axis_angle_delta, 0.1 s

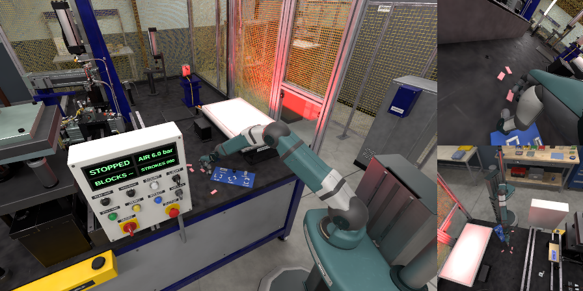R 533 -516 23, 12 6 -99, 51 -86 1, 27, tips 16 17 107, 16 76 108, 7 44 74. Base. Camera 501 415 871, -5 -81 -58, -100 7 -1

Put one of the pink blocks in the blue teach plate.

position: 1.0 -0.4 -0.2; rotation: 0.97 0.07 -0.22 0.6; gripper: 2.8; thumb: 0.0 0.0 0.0; index: 0.0 0.0 0.0; middle: 0.0 0.0 0.0
base: 0.0 0.0 0.0
